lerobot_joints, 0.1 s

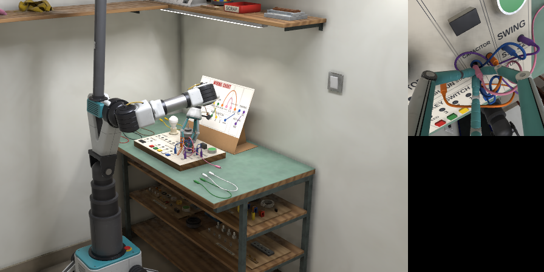R joints 108 17 -116 75 -60 94 17, 499 -41 886, -37 -16 -91, -75 -52 40, 6, tips 0 -8 199, 12 9 200, -5 2 199. Torso joints 281. Base. Camera -1109 -2290 1935, 57 75 -34, 79 -61 0
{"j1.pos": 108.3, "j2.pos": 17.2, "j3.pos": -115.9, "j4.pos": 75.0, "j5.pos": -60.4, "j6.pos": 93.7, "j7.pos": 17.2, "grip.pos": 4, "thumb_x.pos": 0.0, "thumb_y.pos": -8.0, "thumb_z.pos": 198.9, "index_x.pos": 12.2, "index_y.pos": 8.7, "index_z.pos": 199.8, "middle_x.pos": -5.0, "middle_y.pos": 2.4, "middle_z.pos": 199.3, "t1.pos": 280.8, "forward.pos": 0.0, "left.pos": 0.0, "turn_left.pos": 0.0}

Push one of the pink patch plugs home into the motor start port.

{"j1.pos": 108.3, "j2.pos": 17.1, "j3.pos": -115.9, "j4.pos": 74.8, "j5.pos": -60.3, "j6.pos": 93.8, "j7.pos": 17.1, "grip.pos": 0, "thumb_x.pos": 0.0, "thumb_y.pos": -1.6, "thumb_z.pos": 196.9, "index_x.pos": 3.7, "index_y.pos": 2.4, "index_z.pos": 196.8, "middle_x.pos": 2.5, "middle_y.pos": -1.5, "middle_z.pos": 196.2, "t1.pos": 280.7, "forward.pos": -0.1, "left.pos": 0.0, "turn_left.pos": 0.0}
